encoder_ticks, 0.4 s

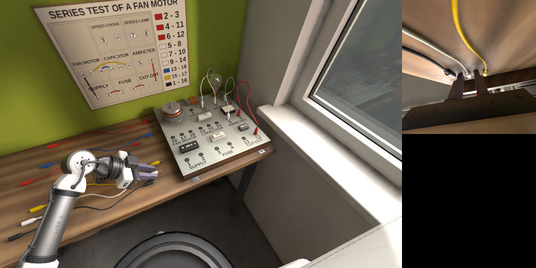R joints -90 59 87 123 -102 -82 -126, 608 15 16, 5 -71 -70, 100 7 0, 23. Torso joints 577. Base. Camera 244 -28 568, 63 -24 -74, -35 -94 0
1028,2715,3038,3446,893,1111,616,23,577,0,0,2048

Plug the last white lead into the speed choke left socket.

1029,2716,3040,3445,898,1110,617,0,577,0,0,2048
